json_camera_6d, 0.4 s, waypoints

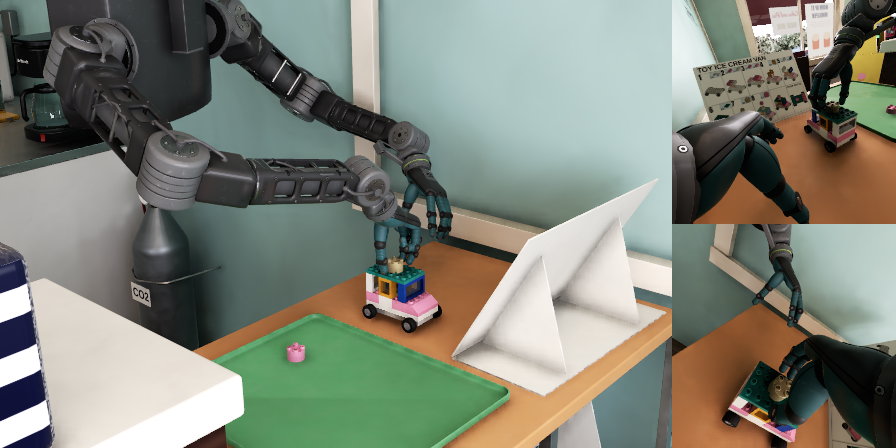R 114 73 1721, 2 93 36, 68 -28 67, 50, tips 15 15 124, 24 81 125, 6 80 125, -10 40 64. L 173 11 1906, -22 98 -4, -59 -10 80, 96, tips 15 12 123, 21 -106 124, 4 -106 126, -12 -106 122. Base. Camera 776, -3 -94 -34
{"right": {"position": [0.114, 0.073, 1.721], "rotation": [-0.728, -0.232, 0.645, 0.685, -0.276, 0.674], "gripper": 0.050, "thumb": [0.015, 0.015, 0.124], "index": [0.024, 0.081, 0.125], "middle": [0.006, 0.080, 0.125], "ring": [-0.010, 0.040, 0.064]}, "left": {"position": [0.173, 0.011, 1.906], "rotation": [-0.774, -0.193, -0.602, -0.595, -0.102, 0.797], "gripper": 0.096, "thumb": [0.015, 0.012, 0.123], "index": [0.021, -0.106, 0.124], "middle": [0.004, -0.106, 0.126], "ring": [-0.012, -0.106, 0.122]}, "base": [0.000, 0.000, 0.000]}

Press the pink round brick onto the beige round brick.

{"right": {"position": [0.114, 0.067, 1.719], "rotation": [-0.728, -0.232, 0.645, 0.685, -0.277, 0.674], "gripper": 0.048, "thumb": [0.015, 0.014, 0.124], "index": [0.024, 0.078, 0.125], "middle": [0.006, 0.079, 0.125], "ring": [-0.010, 0.040, 0.066]}, "left": {"position": [0.173, 0.011, 1.906], "rotation": [-0.774, -0.193, -0.602, -0.595, -0.102, 0.797], "gripper": 0.096, "thumb": [0.015, 0.012, 0.123], "index": [0.021, -0.106, 0.124], "middle": [0.004, -0.106, 0.126], "ring": [-0.013, -0.107, 0.122]}, "base": [0.000, 0.000, 0.000]}
